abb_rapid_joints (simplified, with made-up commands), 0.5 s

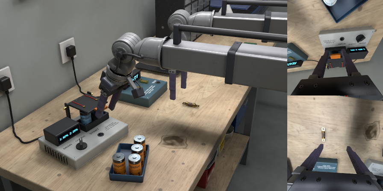R joints -10 109 122 0 -90 10, 673 -64 87, 0 0 -100, 0 100 0, 80. L joints 3 115 131 6 -65 -14, 798 185 110, 43 -7 -90, 17 99 0, 44. Torso joints 736. Camera 286 840 597, 44 -76 -47, -87 -49 -3
T_ROB_R: MoveAbsJ [-9.7,108.9,122.2,0.0,-90.0,9.7], v10, fine, tool0;
T_ROB_R: g_MoveTo 80.0;
T_ROB_L: MoveAbsJ [2.9,115.4,130.8,6.1,-64.9,-13.8], v10, fine, tool0;
T_ROB_L: g_MoveTo 43.7;
Set_torso [735.8];

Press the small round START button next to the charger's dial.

T_ROB_L: MoveAbsJ [5.2,106.6,121.8,7.2,-64.9,-16.4], v80, fine, tool0;
T_ROB_L: g_MoveTo 3.7;
